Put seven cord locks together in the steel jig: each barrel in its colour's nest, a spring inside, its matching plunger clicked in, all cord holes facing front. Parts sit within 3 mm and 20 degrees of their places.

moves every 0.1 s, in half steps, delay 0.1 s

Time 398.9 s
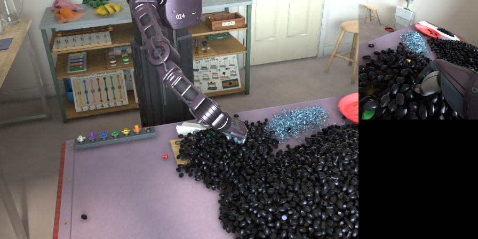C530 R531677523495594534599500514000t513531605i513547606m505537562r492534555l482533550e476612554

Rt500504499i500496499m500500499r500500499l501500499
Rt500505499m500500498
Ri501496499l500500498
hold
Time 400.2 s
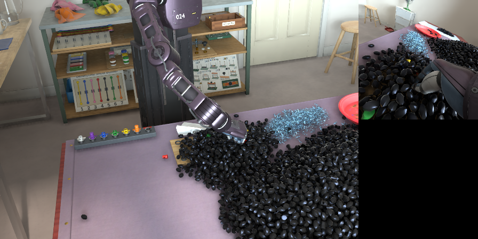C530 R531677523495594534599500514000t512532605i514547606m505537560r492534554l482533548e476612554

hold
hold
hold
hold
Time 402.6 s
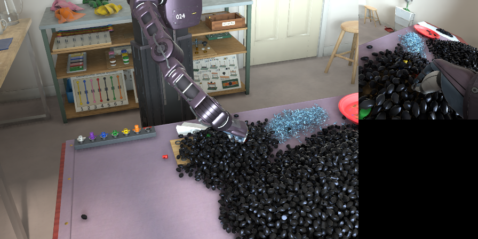C530 R531674521495594534599500514000t512532605i514547606m505537560r492534554l482533548e477610552

R491472505
R488468508e446508490
R485470509e446502488
R488482508e465498491
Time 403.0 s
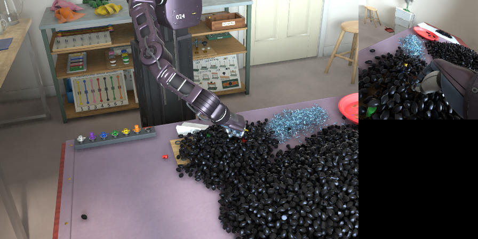C530 R528668522495594533599500514000t512532605i514547606m505537560r492534554l482533548e467611551

Re488498497
hold
hold
hold
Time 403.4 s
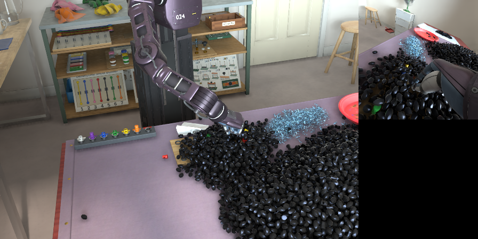C530 R528667522495594534599500514000t512532605i514547606m505537560r492534554l482533548e465611550

hold
hold
hold
hold
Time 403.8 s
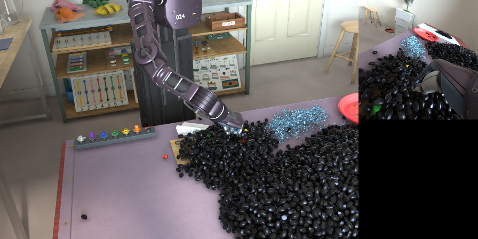C530 R528667522495594534599500514000t512532605i514547606m505537560r492534554l482533548e466611550

hold
hold
hold
hold
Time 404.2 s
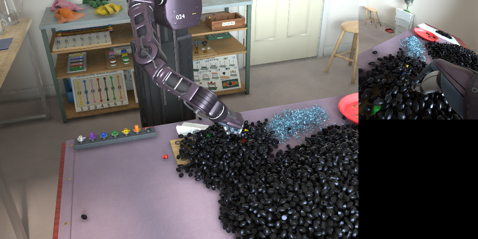C530 R528667522495594534599500514000t512532605i514547606m505537560r492534554l482533548e466611550

hold
hold
hold
hold
hold
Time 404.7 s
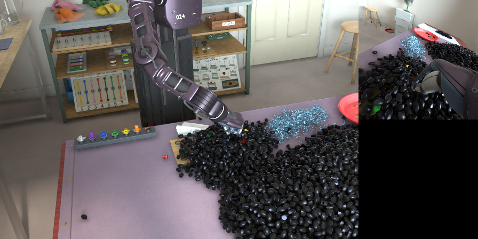C530 R528667522495594534599500514000t512532605i514547606m505537560r492534554l482533548e466611550

hold
hold
hold
hold
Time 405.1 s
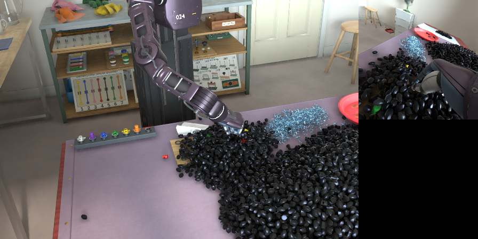C530 R528667522495594534599500514000t512532605i514547606m505537560r492534554l482533548e466611550

hold
hold
hold
hold
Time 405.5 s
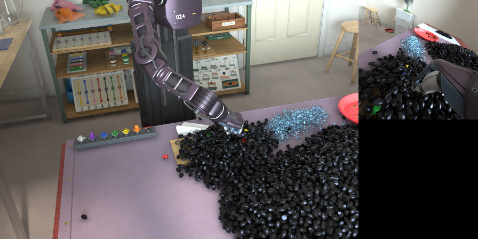C530 R528667522495594534599500514000t512532605i514547606m505537560r492534554l482533548e466611550

hold
hold
R498500499485506500500
R496502500470512498500
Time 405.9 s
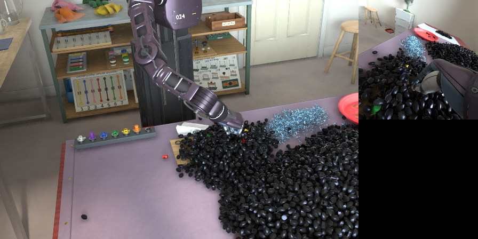C530 R528667522495594533599500513000t512532605i514547606m505537560r492534554l482533548e463612550

R493502501464514498500
R495504502461512499500
R496504500461512499500
R495504502461512499500
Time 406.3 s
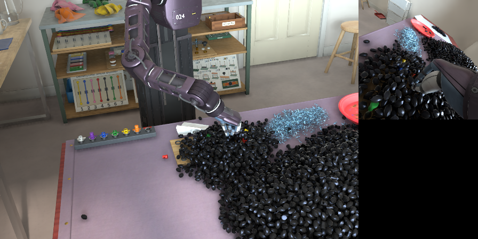C530 R526668521497600508600502504000t512532605i514547606m505537560r492534554l482533548e450614552

R495504502463514500500
R496506500464514498500
R496506500461512499500
R496506500463510500500
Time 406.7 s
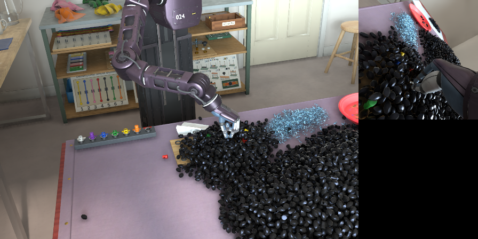C530 R525670519498598483600501494000t512532605i514547606m505537560r492534554l482533548e443617554

R497502501477508499500
hold
hold
hold
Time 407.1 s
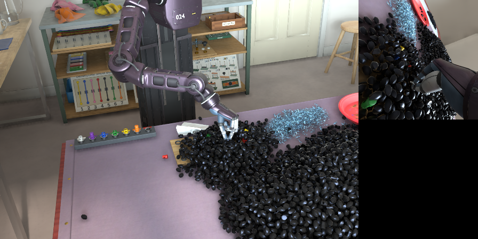C530 R525670519497595470599499490000t512532605i514547606m505537560r492534554l482533548e441619556

R501500503
hold
hold
hold
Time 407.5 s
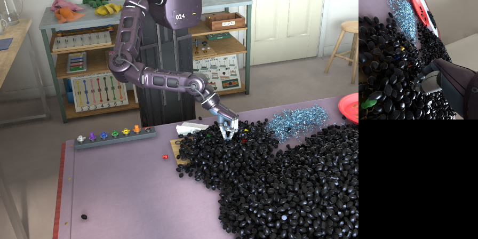C530 R525670519497595470599500490000t512532605i514547606m505537560r492534554l482533548e441619556

hold
hold
hold
hold
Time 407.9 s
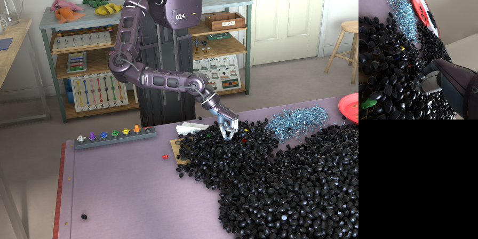C530 R525670519497595470599500490000t512532605i514547606m505537560r492534554l482533548e441619556

hold
hold
hold
hold
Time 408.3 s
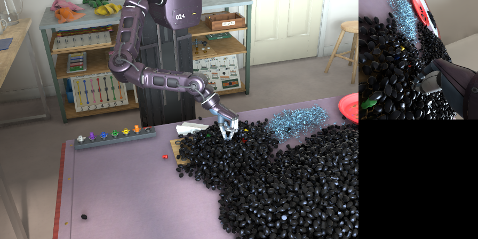C530 R525670519497595470599500490000t512532605i514547606m505537560r492534554l482533548e441619556

hold
hold
hold
hold
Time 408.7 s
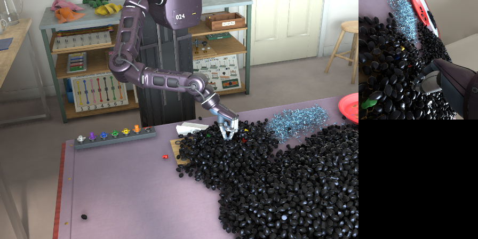C530 R525670519497595470599500490000t512532605i514547606m505537560r492534554l482533548e441619556

hold
hold
hold
hold
